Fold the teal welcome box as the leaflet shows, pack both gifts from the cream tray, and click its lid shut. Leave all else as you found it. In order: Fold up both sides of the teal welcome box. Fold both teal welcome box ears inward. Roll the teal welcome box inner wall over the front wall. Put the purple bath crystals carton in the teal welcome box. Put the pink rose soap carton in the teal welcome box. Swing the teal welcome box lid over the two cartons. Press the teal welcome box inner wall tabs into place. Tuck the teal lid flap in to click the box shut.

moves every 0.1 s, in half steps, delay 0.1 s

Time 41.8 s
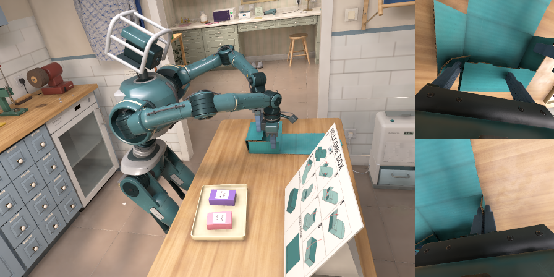C529 R542674522500600501474501403002e480602485 L533669557494597476474476406099e510601637

L452488520476500506500
L450490520484500506500
L456498528488500504500
L468502540490502504500
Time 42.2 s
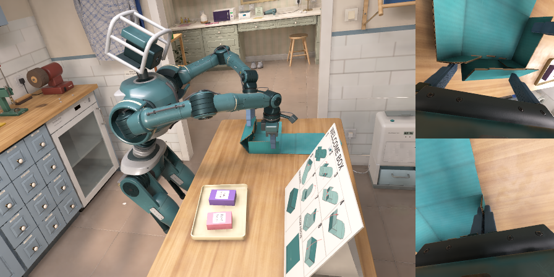C529 R542674522500600501474501403002e480602485 L523666562490591461475460412110e505605652

L486508550488508504500
L499512552486514506500
L502510534490510504500
L502504512
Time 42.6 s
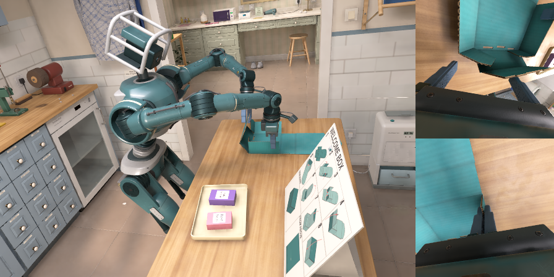C529 R542674522500600501474501403002e480602485 L521668572484587453471451418110e498610665

hold
hold
L512504502498518502500
L522506504494534504500
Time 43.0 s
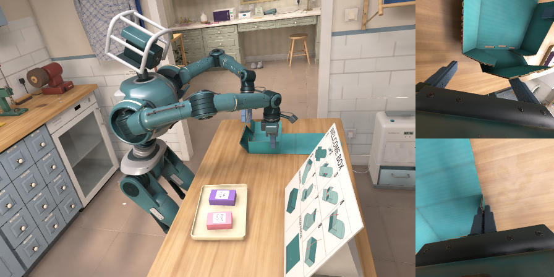C529 R542674522500600501474501403002e480602485 L521668573484587453471450418110e497611666

L528504498492540504500
L530498488492536504500
L520492470496522502500
L506490454500510500500e524490458
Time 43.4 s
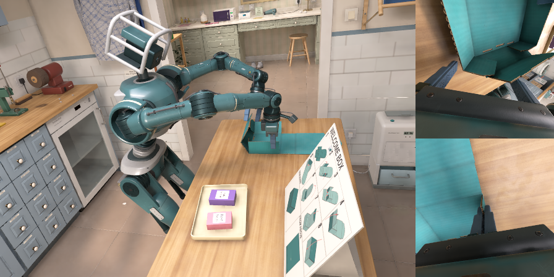C529 R542674522500600501474501403002e480601485 L527668571467583455451444433110e502614660

L495488448504498498500e520478460
L496488450506490496490e514478468
L508496464506476494500
L524504478508462494486
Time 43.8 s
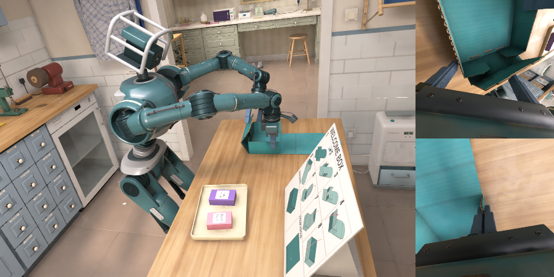C529 R542674522499600501474501403002e480602485 L526666561470585457452447430104e507611651

L532506486512460494500
L534508486516466492500
L534512484526474488500
L532516484538482486500
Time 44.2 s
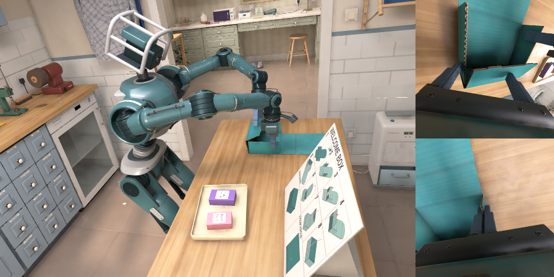C529 R542674521499600501474500403002e480602485 L532667558484590459469456416095e507607648

L524518486544492488500
L518518490542498488500
L510512496526500492500
hold
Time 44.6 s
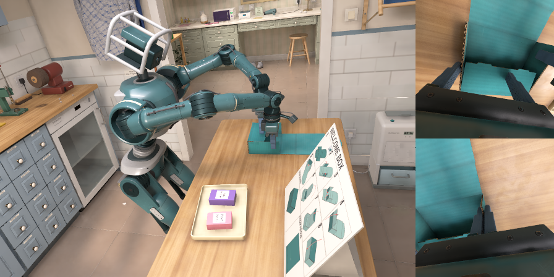C529 R542674521499600500474500404002e480601485 L537671555496599486474485405095e511600631

hold
hold
hold
L500508502512500496500
